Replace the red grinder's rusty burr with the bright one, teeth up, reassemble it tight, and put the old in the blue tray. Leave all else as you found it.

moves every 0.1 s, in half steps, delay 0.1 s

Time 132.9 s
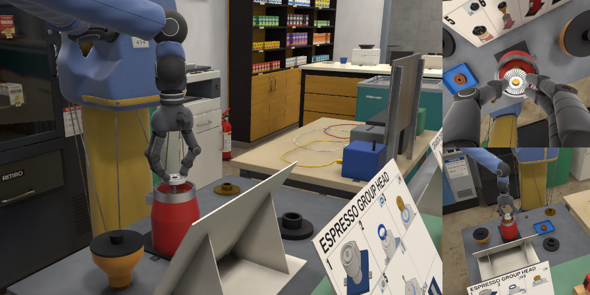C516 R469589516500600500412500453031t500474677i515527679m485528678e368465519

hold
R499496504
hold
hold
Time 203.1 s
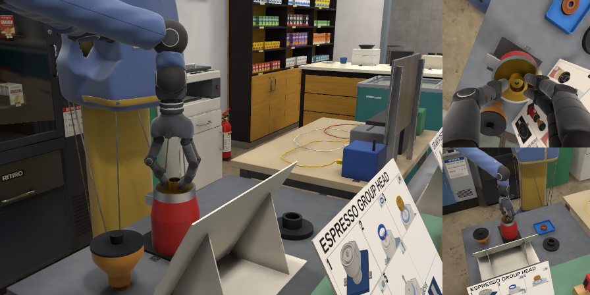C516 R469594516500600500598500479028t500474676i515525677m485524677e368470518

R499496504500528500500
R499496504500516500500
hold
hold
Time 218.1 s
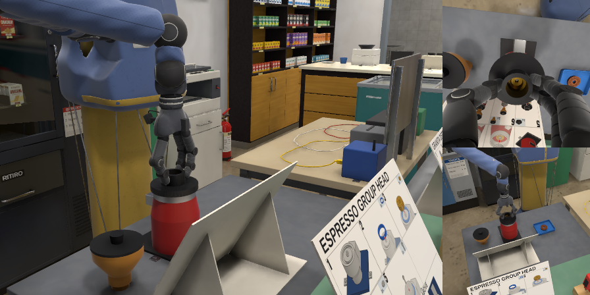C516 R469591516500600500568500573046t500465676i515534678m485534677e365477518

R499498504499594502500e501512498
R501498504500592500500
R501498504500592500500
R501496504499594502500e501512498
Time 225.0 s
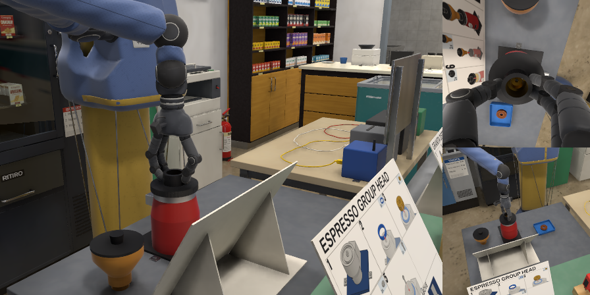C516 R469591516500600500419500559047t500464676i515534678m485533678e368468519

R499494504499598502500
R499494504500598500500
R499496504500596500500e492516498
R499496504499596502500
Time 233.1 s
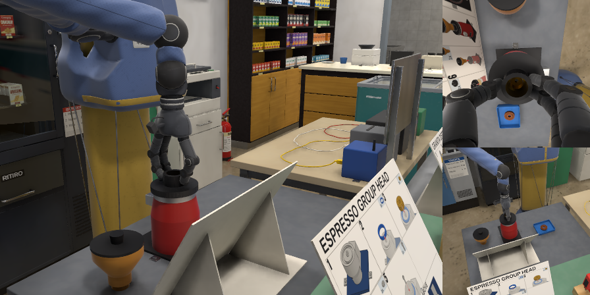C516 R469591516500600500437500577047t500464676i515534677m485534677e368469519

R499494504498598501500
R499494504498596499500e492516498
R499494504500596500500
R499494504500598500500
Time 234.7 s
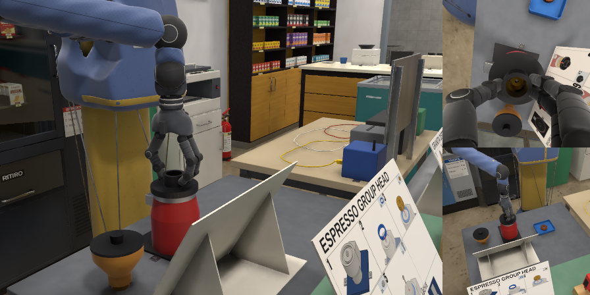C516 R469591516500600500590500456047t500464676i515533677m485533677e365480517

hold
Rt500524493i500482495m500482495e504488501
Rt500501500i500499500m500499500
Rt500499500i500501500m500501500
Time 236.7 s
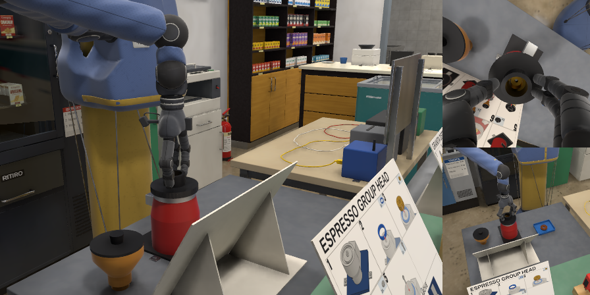C516 R469591516500600500498500600066t500455676i515543678m485543678e368468519

R499498502500402500500e506486502
R499496504501404498500
R501496504501404498500
R501498504498404499500e510488503
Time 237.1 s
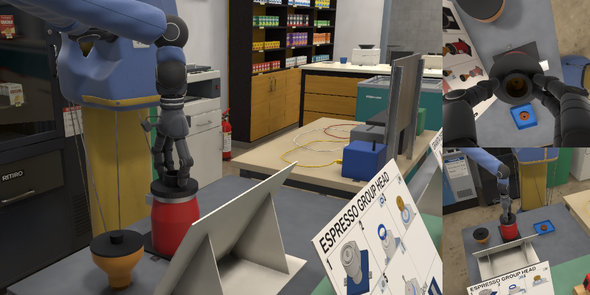C516 R469591516500600500438500579066t500455676i515543678m485543678e369465519

R501496502498404499500
R501496502500404500500e505480503
R499498502500404500500
R499496502500402500500
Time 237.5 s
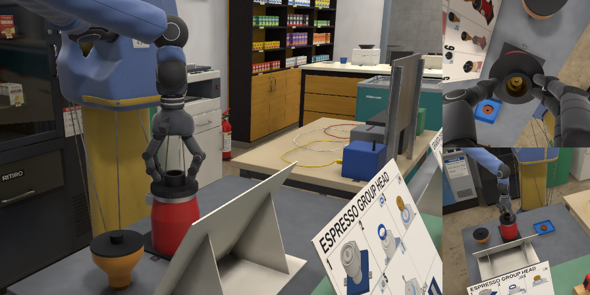C516 R469591516500600500400500508066t500455676i515543678m485543678e371460520

R499496504500402500500e507484504
R499496504501404498500
R499496504500404500500
R499496504500404500500e509480505
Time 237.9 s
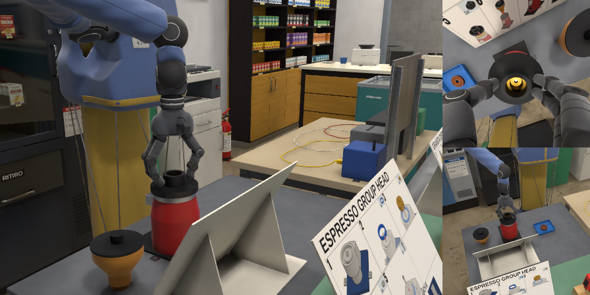C516 R469591516500600500421500439066t500455676i515543678m485543678e372457521

R501496504500404500500
R501496502500426500500
R499498502500464500500
hold
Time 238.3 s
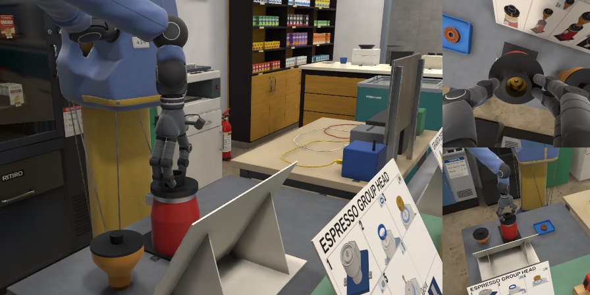C516 R469591516500600500467500405066t500455676i515543678m485543678e374453522

R499496504500500500500
hold
hold
R501498502500500500500t500504500i500496500m500496500
Rt500505500i500495500m500495500e495518495
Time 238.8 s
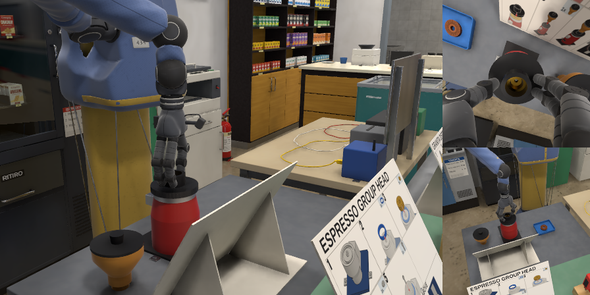C516 R469591516500600500471500404066t500455676i515543678m485543678e374453522

R499496502t500505500e489526493
Rt500505500i500495500m500495500e489526493
Rt500505500i500495500m500496500e491524494
Rt500499500i500495500m500496500e493524494
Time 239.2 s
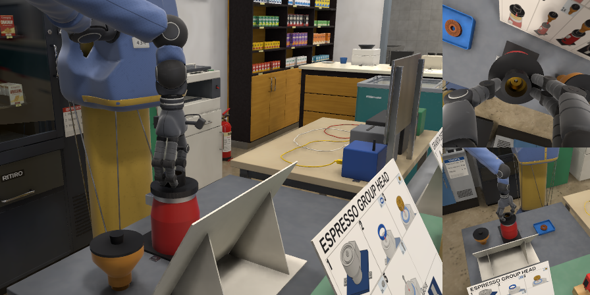C516 R469591516500600500471500404054t500460676i515537678m485537678e372457521

Rt500499500i500495500m500496500e493524494
Ri500500501m500496500e493524494
Rt500509499i500495499m500495499
R501498504500508500500t500527493i500482495m500483496
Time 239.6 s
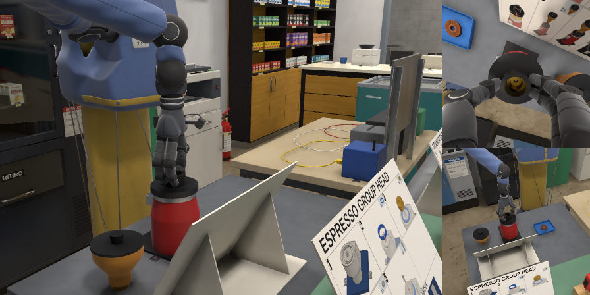C516 R469591516500600500471500404052t500459677i515534678m485534678e370461520

R501498504500542500500t500541484i500469489m500471490
R499498502500576500500t500544480i500465487m500466487
R499496502498594499500t500544480i500463486m500464487e495520497
R499496502498598499500
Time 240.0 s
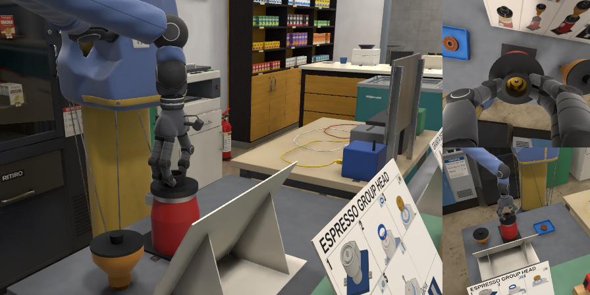C516 R469591516500600500437500422046t500464676i515533678m485533677e369464519

R499496502500596500500
R499496502500592500500e495516497
R501496502500588500500e504504499
R501496502500588500500e504504499
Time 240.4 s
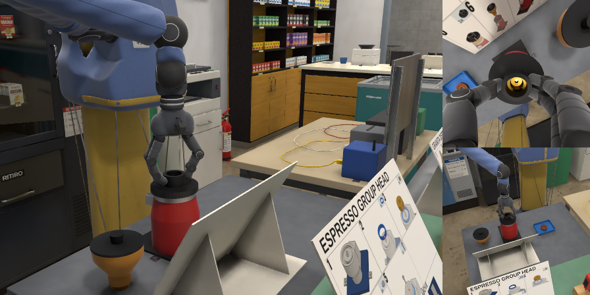C516 R469591516500600500401500483046t500464676i515533678m485533677e368466519

R499496502500592500500
R499496502500596500500e499516498
R499496502500596500500
R501496502500596500500
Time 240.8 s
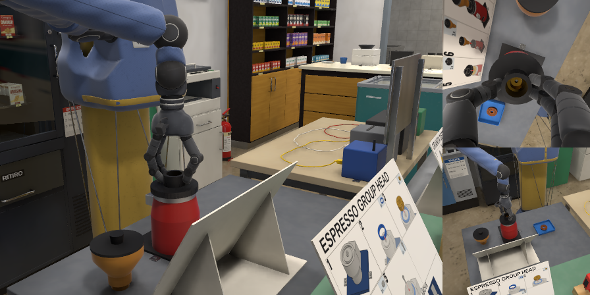C516 R469591516500600500410500543046t500464676i515533678m485533677e368468519

R499496502499598502500e497516497
R501496502499598502500
R501496502498596501500
R501496502498596499500e492516498
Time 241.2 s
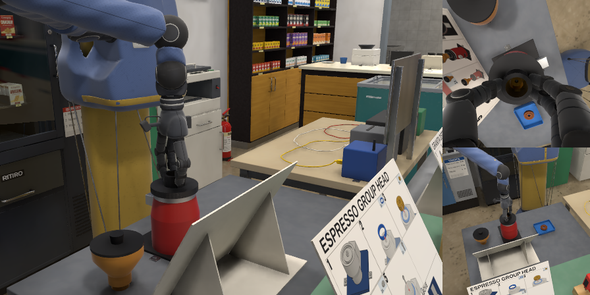C516 R469591516500600500471500596046t500464676i515533678m485533677e367473518

R501496502500596500500
R501496502500598500500
R501496502500598500500e499518498
R501496502500596500500
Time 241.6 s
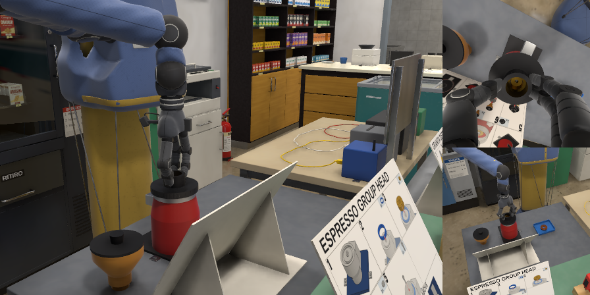C516 R469591516500600500543500590046t500464676i515533678m485533677e366476518

R501496502498596499500e496512499
R501496502498596501500
R501496502499592502500e506500500
R501496502500588500500e508480502
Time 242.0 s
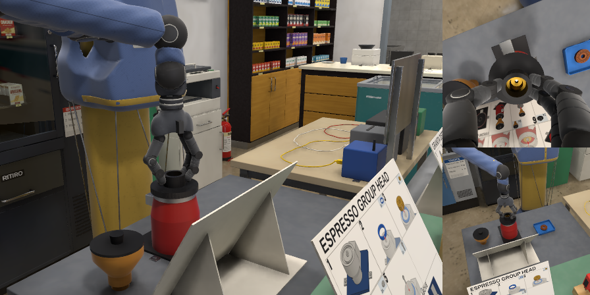C516 R469591516500600500592500539046t500464676i515533678m485533677e366477517

R501496502500580500500e503474503
R501496502500570500500e505474503
R502496501499560502500e510476503
R502496501499550502500
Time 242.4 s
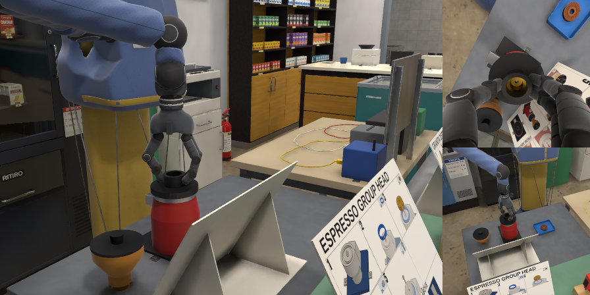C516 R469591516500600500599500484046t500464676i515533678m485533677e367471518

R501494502500540500500
R501496498500534500500e498504499
R500496500500524500500
Ri500466487m500462486
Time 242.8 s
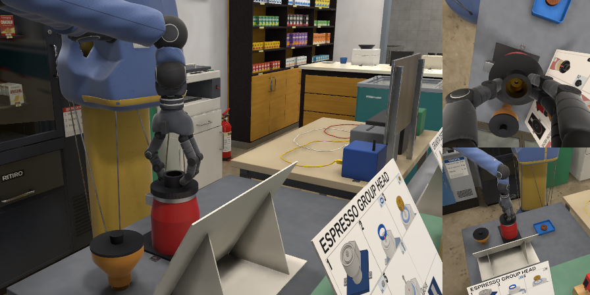C516 R469591517500600501592500461046t500464676i515530678m485534678e367471518

hold
R497496495
Rt500534487i500475491m500471490
R497494495t500512497i500491498m500489498
Rt500499500i500501500m500501500
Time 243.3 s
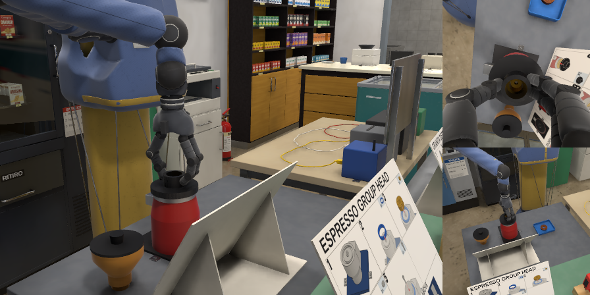C516 R469591517500600501591500459047t500463676i515530678m485535678e367471518

R497494495t500498500i500502500m500502500
Rt500498500i500503500m500503500
R498492499t500497500i500503500m500504500
Rt500493500i500510500m500507500
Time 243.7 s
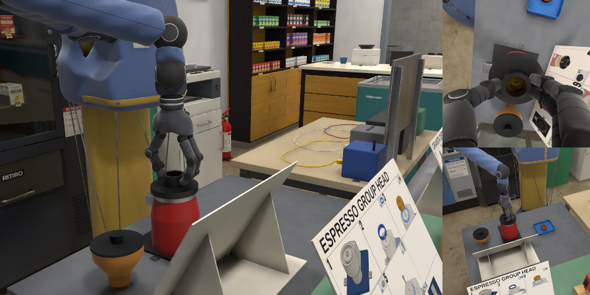C516 R469591516500600500590500457055t500459676i515536678m485538678e366471518

Rt500492500i500511499
R501494504t500497500i500508499
Rt500501500i500502500
hold
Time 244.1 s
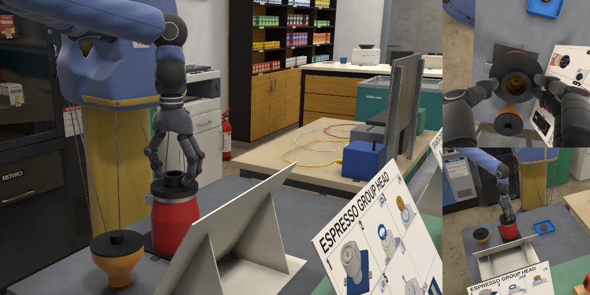C516 R469590516500600500590500457067t500454676i515545678m485543678e367471518

R499496502
Ri500499500
R499492504t500495500i500504500m500505500
R499476504t500487500i500512500m500513500
R499456502498498499500t500479500i500520500m500521500e499482504
R500440500498490499500t500475500i500525500m500525500e497450510
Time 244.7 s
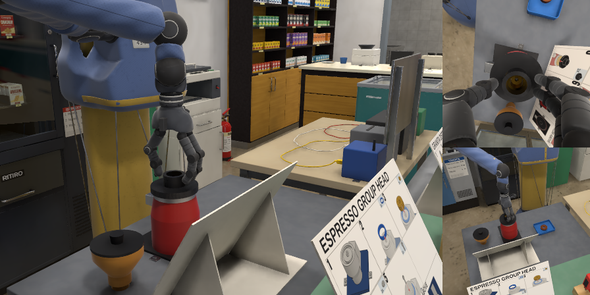C516 R469588516500600500590500457076t500450676i515548678m485548678e366470518

R494436498496478501500t500476501i500526500m500525500e494440513
R486448490487450501500t500482500e482456512
R478466484483424502500e471476509
R473478478481412503500e469486508
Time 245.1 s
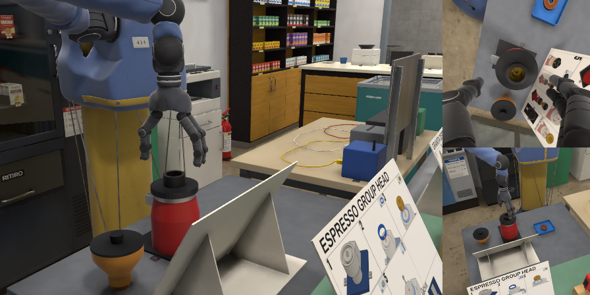C516 R467576514501600494599497484138t500419677i515580679m485579679e362458522

R472484480478412506500t500501500e467490508
R474486481477412510500t500501500e462502504
R474488481476412512500
R474492481475414516500
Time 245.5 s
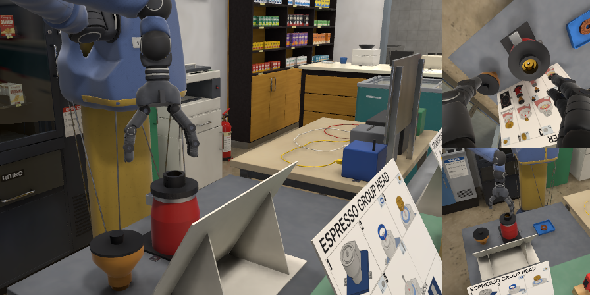C516 R461573508505598480587506549140t500418677i515581678m485580678e353457523

R474494481474414520500e467500506
R476496481473414522500e471500507
R474500481472416526500e467502506
R474506481472418528500e470510504
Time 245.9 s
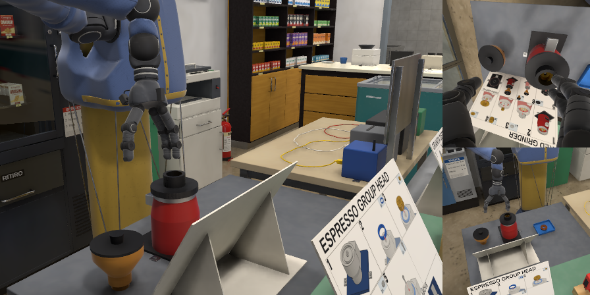C516 R456572503509594466537529588140t500418677i515581678m485580678e347456524

R474508481473420530500e470522502
R473514478472420534500e466532501
R475520479469422537500e467532499
R476526481469424537500e473526501
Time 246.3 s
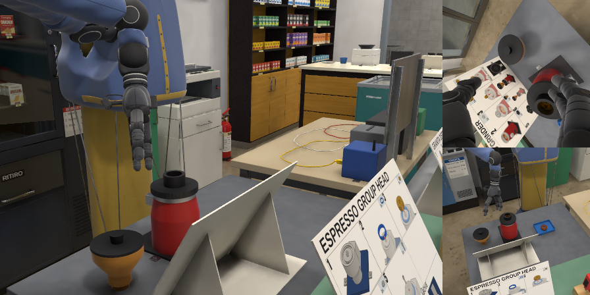C516 R450575498511588455480547586140t500418677i515581678m485580678e342459525

R476530483471428540500
R476534483470432542500
R476538483470434544500e473530501
R476540483470438544500e475528501
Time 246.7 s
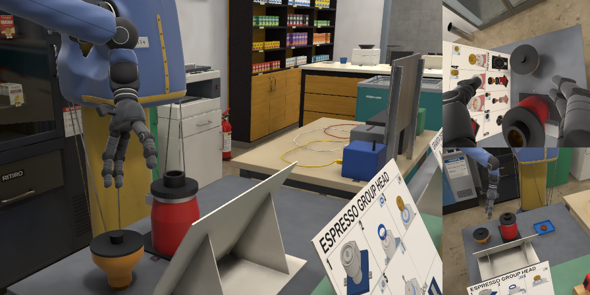C516 R445583492514580441421545542140t500418677i515581678m485580678e337465525

R476540483472442542500e479530501
R479544484472446542500e479530501
R479554486472450542500e486534498
R480560488474454541500
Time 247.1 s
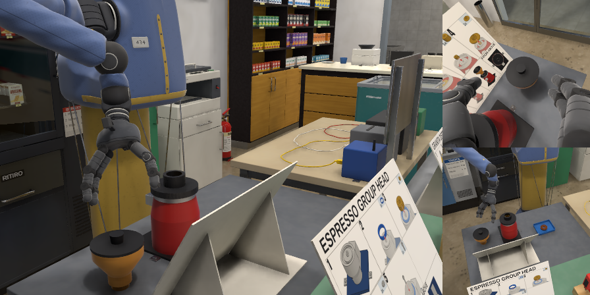C516 R440593487516571431402519496140t500418677i515581678m485580678e335470524

R488554492483470526500e479544501
R494540498493486511500e473550501
R498520501497496503500e478534504
hold
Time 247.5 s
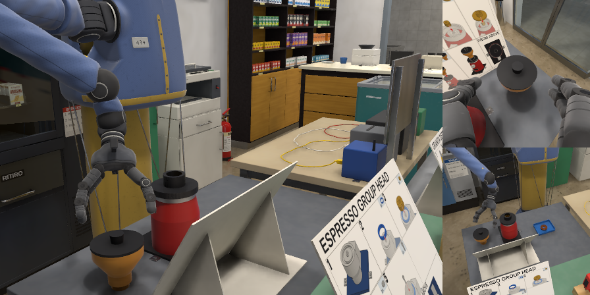C516 R437604485517567427403500476140t500418677i515581678m485580678e333478524

R503496505
hold
hold
hold
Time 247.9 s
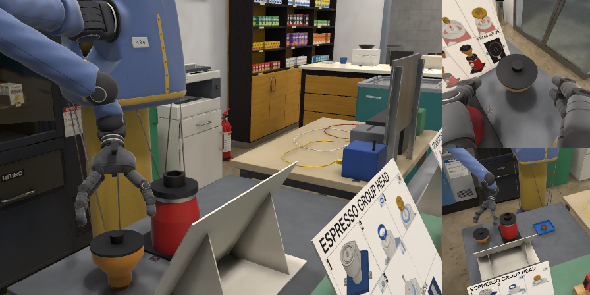C516 R438604485517566427403500476140t500418677i515581678m485580678e333478524

R503512488e487524503
R507528473e480546505
R510542461e483558502
R513544454e487558503
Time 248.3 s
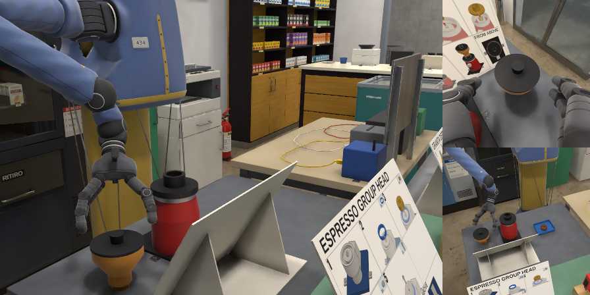C516 R439608481517566427403499477140t500418677i515581678m485580678e332483524

R512540458501498498500e484550504
R509532465e487540503
R507522475e493530504
R504514485e493522502
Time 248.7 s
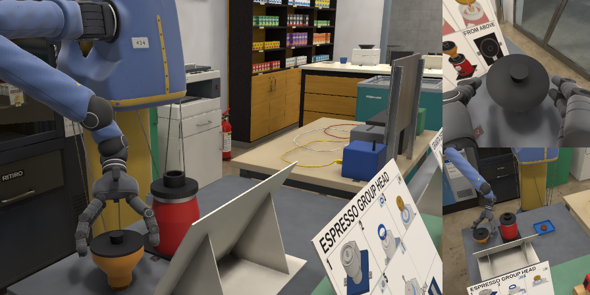C516 R441618471517567428403500476140t500418677i515581678m485580678e331494524

R503506495e494514500
R502500501
hold
hold
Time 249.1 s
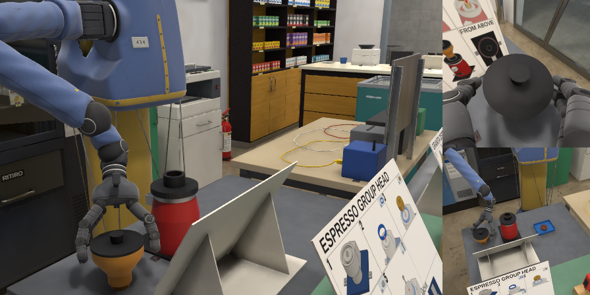C516 R442619470518567428403500476140t500418677i515581678m485580678e331496524

hold
Rt500505500i500496500m500496500
R499496502499500502500e495514503
Ri500496500m500496500e487522503
R499496502500500500500t500502500i500496500m500496500
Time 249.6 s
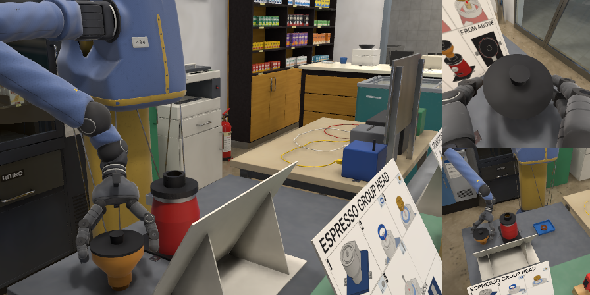C516 R441619470518567428403499476131t500423677i515577679m485576679e329498524

Rt500502500
Rt500502500i500496500m500496500
Rt500503500i500496500m500496500
Rt500503500i500496500m500496500
Rt500503500i500496500m500496500
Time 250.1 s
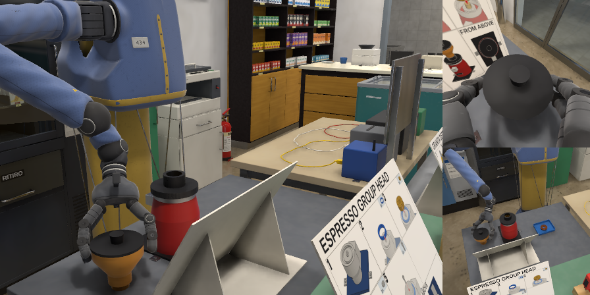C516 R442619470518567428403500476121t500427677i515571678m485570678e329498524

Rt500503500i500496500m500496500
Rt500503500i500496500m500496500
Rt500503500i500496500m500496500
Rt500503500i500496500m500496500
Rt500503500i500496500m500496500
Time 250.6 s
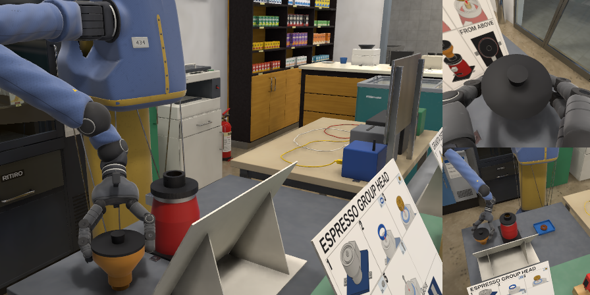C516 R441619470518567428403500476112t500431677i515566678m485565678e329498524

Rt500503500i500500499m500496500
Rt500499500m500501500
Rt500517501i500486501m500487501
Rt500537498i500470500m500472499
Rt500551492i500459497m500460496
hold
